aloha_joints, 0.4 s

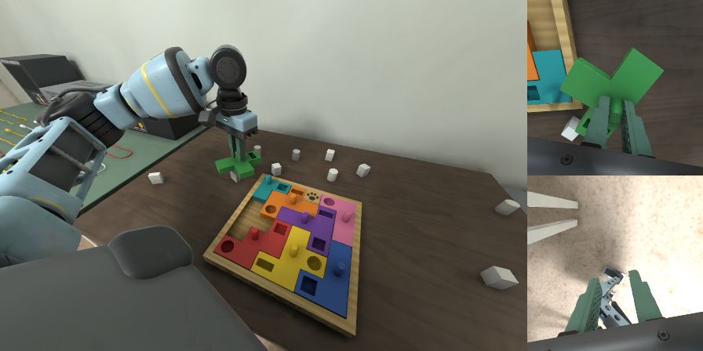R joints 122 135 -61 137 112 -105 -123, 169 -505 110, 1 1 -100, -79 -62 -1, 33. L joints 132 66 -78 107 97 -106 40, 488 371 101, 0 1 -100, 4 100 1, 15. Torso joints 262. Base. Head 40 40. Camera 222 55 371, 58 49 -65, 64 -77 0
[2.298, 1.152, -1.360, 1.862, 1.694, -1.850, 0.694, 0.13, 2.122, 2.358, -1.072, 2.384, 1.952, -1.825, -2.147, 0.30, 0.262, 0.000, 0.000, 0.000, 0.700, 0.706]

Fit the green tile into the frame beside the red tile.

[2.298, 1.120, -1.331, 2.144, 1.795, -1.818, 1.437, 0.00, 2.122, 2.359, -1.072, 2.384, 1.952, -1.825, -2.147, 0.30, 0.262, 0.000, 0.000, 0.000, 0.699, 0.706]
